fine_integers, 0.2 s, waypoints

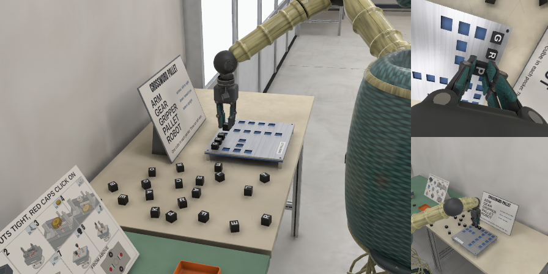R 722 -248 122, 0 2 -100, 98 20 0, 24. Base. Camera -72 1139 833, 49 -76 -43, -85 -52 -4
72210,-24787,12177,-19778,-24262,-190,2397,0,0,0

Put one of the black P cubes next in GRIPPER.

75058,-28178,11032,-19614,-24495,-217,30,1,1,-1
